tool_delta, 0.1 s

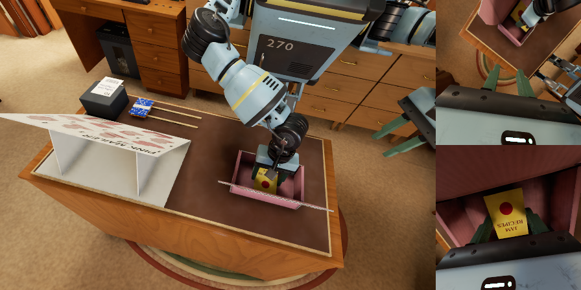R 196 581 300, -3 99 -10, -97 0 25, 69. L 403 351 278, -26 97 6, -22 -11 97, 35. Base. Camera 625, 6 81 59, 100 -7 0

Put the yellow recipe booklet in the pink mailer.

R500500500500500500513 L500500500 B500500500
